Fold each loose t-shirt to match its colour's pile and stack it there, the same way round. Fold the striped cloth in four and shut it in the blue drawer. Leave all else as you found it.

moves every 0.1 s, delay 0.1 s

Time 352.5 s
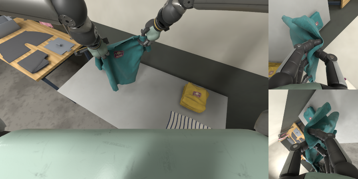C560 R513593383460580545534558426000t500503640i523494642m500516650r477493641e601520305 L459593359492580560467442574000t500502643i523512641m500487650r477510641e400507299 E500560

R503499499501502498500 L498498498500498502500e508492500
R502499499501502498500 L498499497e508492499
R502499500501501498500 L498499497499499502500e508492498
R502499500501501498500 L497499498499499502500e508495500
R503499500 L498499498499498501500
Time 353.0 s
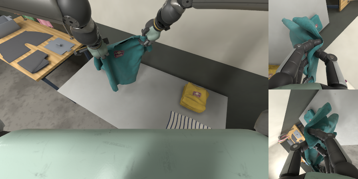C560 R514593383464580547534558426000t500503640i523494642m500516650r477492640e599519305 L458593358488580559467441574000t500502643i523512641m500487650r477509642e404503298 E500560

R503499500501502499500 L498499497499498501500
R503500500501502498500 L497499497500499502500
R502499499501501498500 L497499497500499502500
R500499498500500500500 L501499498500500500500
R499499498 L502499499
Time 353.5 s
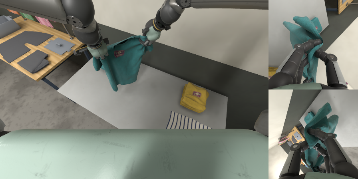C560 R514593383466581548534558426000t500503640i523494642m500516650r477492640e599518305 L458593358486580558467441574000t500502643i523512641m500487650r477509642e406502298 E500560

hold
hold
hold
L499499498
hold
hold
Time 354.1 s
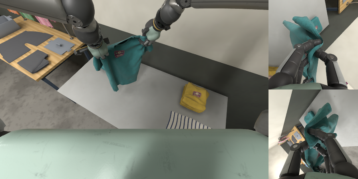C560 R514593384466581548534558426000t500503640i523494642m500516650r477492640e599518305 L458593358486580558467441574000t500502643i523512641m500487650r477509642e406502298 E500560

hold
hold
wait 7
R496500502501498500500 L497499498500499500500
R491500505501496500500 L495500497
R488500506501494500500 L493500497
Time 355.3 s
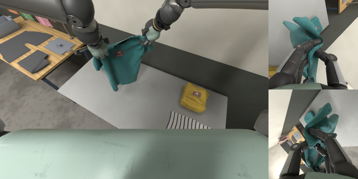C560 R513593385465580548535559427000t500503640i523494642m500516650r477492640e597519307 L457593358485581557466441574000t500502643i523512641m500487650r477509642e405502298 E500560

R486500508501493501500 L492500497500499501500
R484501509501492502500 L492500497
R483501509500491502500 L492501496
R482501510501490501500 L491501496500499500500
R481501510501490501500 L491501496
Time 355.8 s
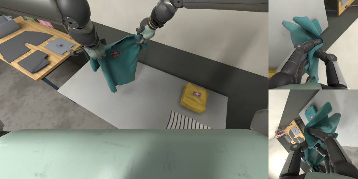C560 R505594390456579543544560433000t500503640i523494642m500516650r477492640e592522310 L453594357484581557466441573000t500502643i523512641m500487650r477509642e402503297 E500560

R479503510501490502500 L491502496500499500500
R478502511501489502500 L490502496
R479502511501489502500 L490502497500499500500
R478502511501489502500 L490502497
R478503511501489502500 L491503497500499500500
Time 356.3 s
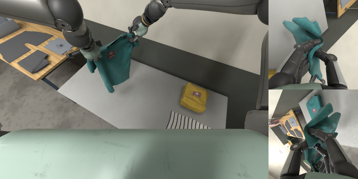C560 R493596396446577534555562444000t500503640i523494642m500516650r477492640e582526316 L447595356483581557465441573000t500502643i523512641m500487650r477509642e397505295 E500560

R478503511501489502500 L491503497
R479503510501490502500 L492503497500499501500
R479503509501490502500 L492503497
R480503509501491502500 L493503497500499500500
R482503508501492502500 L493503497e497502498
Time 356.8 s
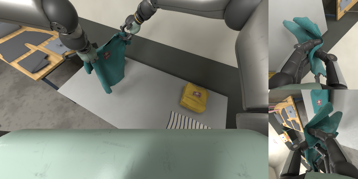C560 R480598402438575523563565457000t500503640i523494642m500516650r477492640e567532320 L442598355481581556464441572000t500502643i523512641m500487650r477509642e394507294 E500560

R483503507501492501500 L494503497501499500500
R485502506501493501500 L495502497501499500500
R486502505501494501500 L495503497500499501500
R489502504501494501500 L496502498
R495501502
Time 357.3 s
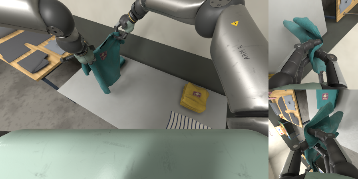C560 R471600407434574515567567467000t500503640i523494642m500516650r477492640e552539322 L439600355480580556463441572000t500502643i523512641m500487650r477509642e393508293 E500560

hold
hold
hold
hold
hold
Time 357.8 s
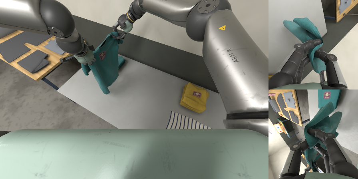C560 R470600407433573514567567468000t500503640i523494642m500516650r477492640e550539322 L439600355480580556463441572000t500502643i523512641m500487650r477509642e393508293 E500560

hold
hold
hold
hold
hold
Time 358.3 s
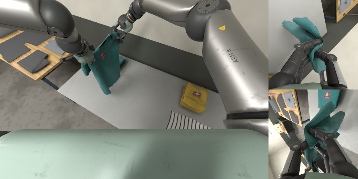C560 R470600407434573514567567468000t500503640i523494642m500516650r477492640e551539321 L439600355480580556463441572000t500502643i523512641m500487650r477509642e393508293 E500560

hold
hold
hold
hold
hold
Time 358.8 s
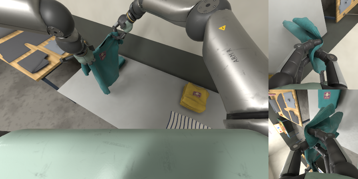C560 R470600407434573514567567468000t500503640i523494642m500516650r477492640e551539322 L439600355480580556463441572000t500502643i523512641m500487650r477509642e393508293 E500560

hold
hold
hold
hold
hold
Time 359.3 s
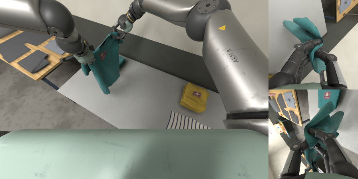C560 R470600407434573514567567468000t500503640i523494642m500516650r477492640e550539322 L439600355480580556463441572000t500502643i523512641m500487650r477509642e393508293 E500560

hold
hold
hold
hold
hold
hold
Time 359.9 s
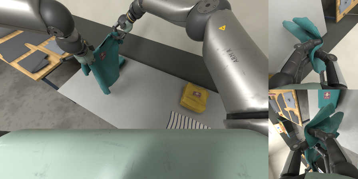C560 R470600407434573514567567468000t500503640i523494642m500516650r477492640e551539322 L439600355480580556463441572000t500502643i523512641m500487650r477509642e393508293 E500560

hold
hold
hold
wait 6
R499503494500500501500 L499504495
R497508491 L497508492
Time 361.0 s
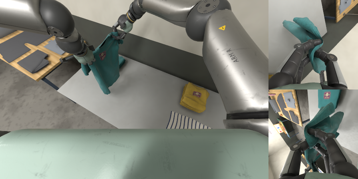C560 R469601407433573514567567468000t500503640i523494642m500516650r477492640e551539322 L438601354480580556463441572000t500502643i523512641m500487650r477509642e392508293 E500560

R496511491 L496510491500500499500
R496511491 L496511491
R497512491499500500500 L496513492
R498512492 L497513493
R499513493 L498513494
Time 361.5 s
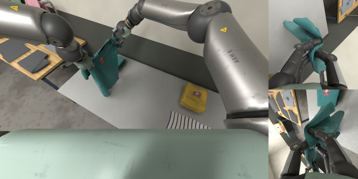C560 R467608403433573513567567468000t500503640i523494642m500516650r477492640e553542322 L436608351481581556462441572000t500502643i523512641m500487650r477509642e390512294 E500560

R500513496 L500513495
R502514498 L503513497
R505514499 L505514500500499500500
R510514501 L509515502
R515515502 L514515502500499500500e520504518
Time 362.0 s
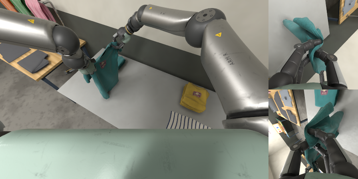C560 R468616403433573513567567468000t500503640i523494642m500516650r477492640e554546323 L437616351480581556462442571000t500502643i523512641m500487650r477509642e393517299 E500560

R518516502 L517514502500499500500
R519515502 L519514503500498500500
R519515501 L519515502
R518514501 L518514501501499500500
R519514500 L518514500501498500500
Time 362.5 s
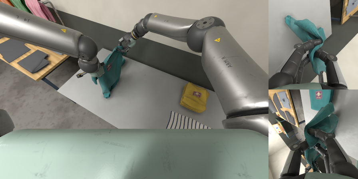C560 R477625405433573513567567468000t500503640i523494642m500516650r477492640e557551323 L446625352479581555459442570000t500502643i523512641m500487650r477509642e405520309 E500560

R520514500 L519514500500498500500
R521514499 L521513500500498500500
R521513499 L521512499500498500500
R521513498500501500500 L521513498500497500500
R521512497 L521513497
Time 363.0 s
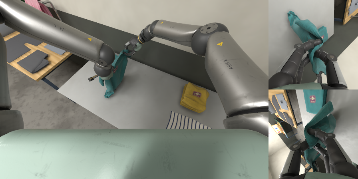C560 R488633405433573513566567467000t500503640i523494642m500516650r477492640e564555323 L457633353476581554456442568000t500501643i523512641m500487650r477509642e420526317 E500560

R520512495 L520512496500498500500e528509509
R518512493 L518513494501497500500e528509508
R517513491500501500500 L517513492
R516513490 L515513491500498500500e527507505
R514513490 L514512490500498500500e530502503
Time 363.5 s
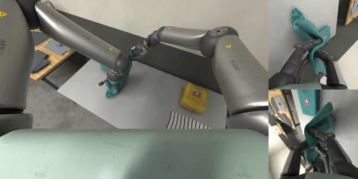C560 R497640402433573514566567466000t500503640i523494642m500516650r477492640e573557322 L466640350474581553453441566000t500501643i523512641m500487650r477509642e435530321 E500560

R513513490 L514512490500498500500e526507503
R514512490500501500500 L513513490500498500500e520512503
R513511490 L512513491
R513512490 L512512490500499500500
R512511490 L512511490500498500500e522507500
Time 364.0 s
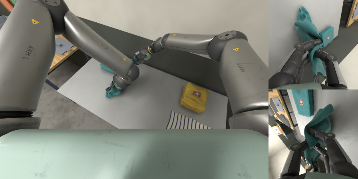C560 R505648398433573515565567466000t500503640i523494642m500516650r477492640e581560320 L473648345472581552451441565000t500501643i523512641m500487650r477509642e448535322 E500560

R511511490500501500500 L512510491e528501497
R512510491 L512510491500499500500e522504498
R510509491 L511509491500498500500e516509499
R509509492 L509510492
R508509492 L508509492500499500500
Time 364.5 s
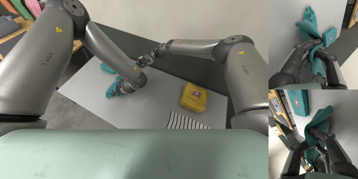C560 R510654394433573515565567465000t500503640i523494642m500516650r477492640e586562318 L479654341470581551450441563000t500501643i523512641m500487650r477509642e459539321 E500560

R508508493500501500500 L507508492
R508507492 L507507492500499500500
R506505492 L506506493
R504502496 L504504495
hold
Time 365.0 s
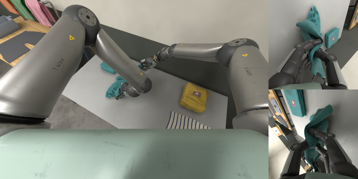C560 R514658391433573516565568464000t500503640i523494642m500516650r477492640e590563317 L483658338469581550449441563000t500501643i523512641m500487650r477509642e464543320 E500560

hold
hold
hold
hold
R499499499 L499498499
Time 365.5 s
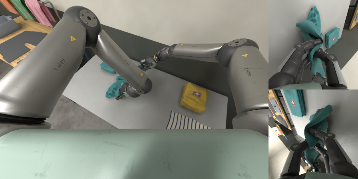C560 R514658391433573516565567464000t500503640i523494642m500516650r477492640e590563317 L483658338469581550449441563000t500501643i523512641m500487650r477509642e464543320 E500560

R498499499
L498499499
hold
hold
hold
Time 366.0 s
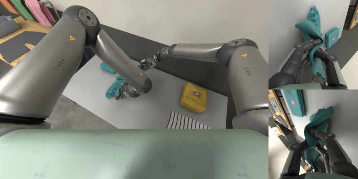C560 R514658391433573516565567464000t500503640i523494642m500516650r477492640e590564317 L483658339469581550449441563000t500501643i523512641m500487650r477509642e464543320 E500560

hold
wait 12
B497495500
B491484500
B483470501
L505497496501499500500 B477460501
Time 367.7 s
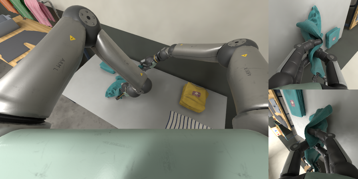C561 R515658390434573515565567464000t500503640i523494642m500516650r477492640e595563314 L484658338470581550448442563000t500501643i523512641m500487650r477509642e469543318 E500560

B474455500
B475456500
B479462500
R494501502500500499500 B486474500
R492501503 B494489500
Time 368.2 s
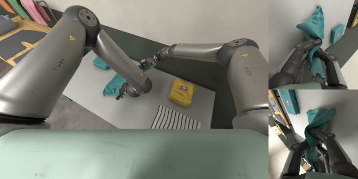C560 R513657392433572516564568465000t500503640i523494642m500516650r477492640e587564318 L482657340469580551448441562000t500501643i523512641m500487650r477509642e462543322 E500560

hold
hold
hold
hold
hold
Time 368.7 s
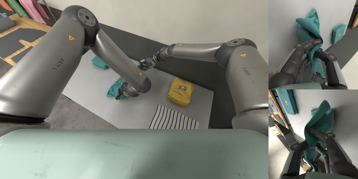C560 R515658391434573516565567464000t500503640i523494642m500516650r477492640e591563316 L484658338470581550448442562000t500501643i523512641m500487650r477509642e466543319 E500560

hold
hold
hold
hold
hold
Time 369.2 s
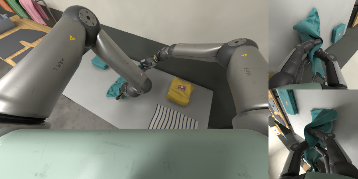C560 R514658391433573516565567464000t500503640i523494642m500516650r477492640e589563317 L483658339469581551448441562000t500501643i523512641m500487650r477509642e464543320 E500560

hold
hold
hold
hold
hold
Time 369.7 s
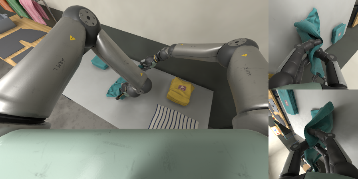C560 R514658391433573516565567464000t500503640i523494642m500516650r477492640e589563317 L483658339469581551448441562000t500501643i523512641m500487650r477509642e464543321 E500560

hold
hold
hold
hold
hold
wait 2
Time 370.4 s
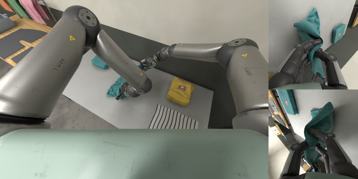C560 R514658391433573516565567464000t500503640i523494642m500516650r477492640e590563317 L483658339469581551448441562000t500501643i523512641m500487650r477509642e464543320 E500560

hold
hold
hold
hold
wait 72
R495491500 L495492501
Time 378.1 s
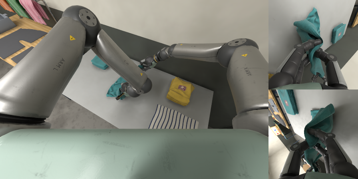C560 R514658391433573516565567464000t500503640i523494642m500516650r477492640e590563317 L483658339469581551448441562000t500501643i523512641m500487650r477509642e464543320 E500560

R490484503 L490484502500501500500
R487478504500499500500 L487479503500502500500
R485477504 L485477504
R484474505 L484475504500501499500
R484472504500499499500 L484473504499502499500
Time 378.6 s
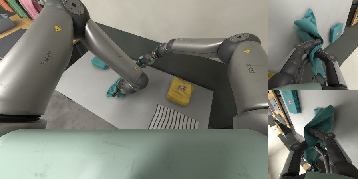C560 R509648393433573515565567465000t500503640i523494642m500516650r477492640e587558318 L478648341470581551449441563000t500501643i523512641m500487650r477509642e454533321 E500560

R483469504 L483470504499502500500
R482468504500499500500 L482468503500502500500e473472493
R482467503 L482468502500502500500e472472491
R482465503501499500500 L482467502500502500500e470472489
R482465502 L482466503500502500500
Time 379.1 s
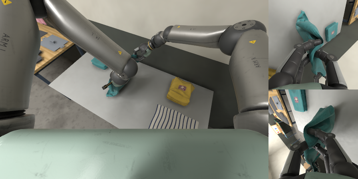C560 R500632396433573514566567466000t500503640i523494642m500516650r477492640e582548320 L469632344473582551451443566000t500501643i523512641m500487650r477509642e439517316 E500560

R483466502500499500500 L483466502500502500500
R484466502500499500500 L483466501500503500500
R484467501 L483467500m500523490
R484468499 L485468499501502501500
R486469499500499500500 L486471498501502501500
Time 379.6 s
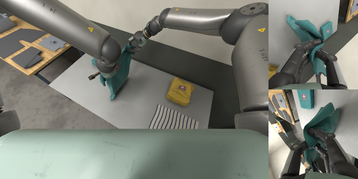C560 R491614398433573514567567467000t500503640i523494642m500516650r477492640e577539320 L460614345476582552454443568000t500501643i523512641m500487650r477509642e423505307 E500560

R488471498 L488472498501502500500e477484481
R490475498 L489474498500502500500
R490477498 L490477498
R492481498 L492481498501501501500
R496488498 L496489498
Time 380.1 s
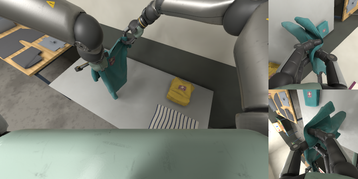C560 R484600397433573513567567468000t500503640i523494642m500516650r477492640e573533320 L453600345477581554457442569000t500501643i523512641m500487650r477509642e412498298 E500560

L499496498500500500500
L501499499
R501500499
hold
hold
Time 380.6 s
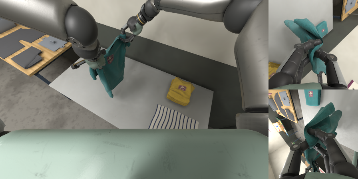C560 R484598397433573513567567468000t500503640i523494642m500516650r477492640e573532319 L452599345477581554458442569000t500501643i523512641m500487650r477509642e411498297 E500560

R501499497 L501499497
R502499497 L502499497
hold
R502499499
L501499499
